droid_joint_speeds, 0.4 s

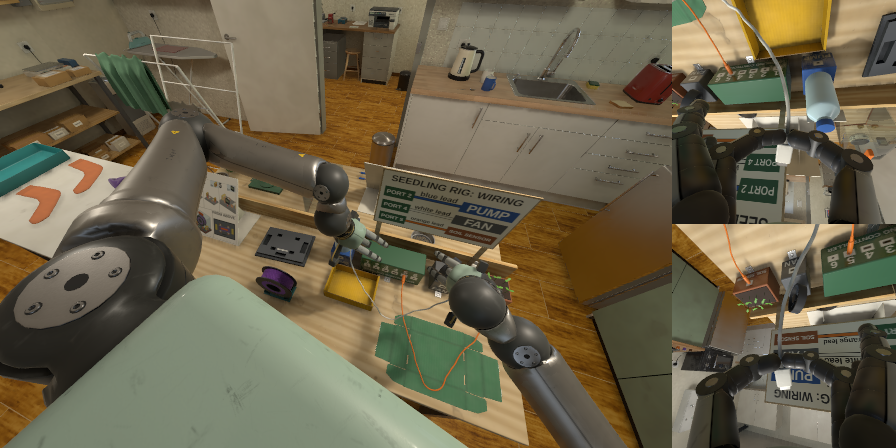R joints 25 30 -52 131 -11 -102 -22, 508 -107 316, 69 -12 -71, 7 99 -11, 0, tips 0 -13 129, 23 87 141, 0 5 131, -23 87 140. L joints 86 52 -100 132 -72 -39 76, 483 200 279, 48 -4 -88, 0 100 -4, 0, tips 0 13 128, 23 -87 140, 0 -5 130, -23 -87 141. Torso joints 915. Base. Camera 120 41 836, 53 34 -78, 53 -85 0

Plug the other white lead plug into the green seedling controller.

[0.00, 0.00, 0.00, 0.00, 0.00, 0.00, 0.00, 1.00, 0.000, 0.000, 0.000, 0.000, 0.000, 0.000, 0.000, 0.000, 0.000, 0.000, 0.000, 0.000, -0.03, -0.02, 0.00, -0.03, 0.03, 0.00, -0.02, 1.00, 0.000, 0.000, 0.000, 0.000, 0.000, 0.000, 0.000, 0.000, 0.000, 0.000, 0.000, 0.000, 0.000, 0.000, 0.000, 0.000]
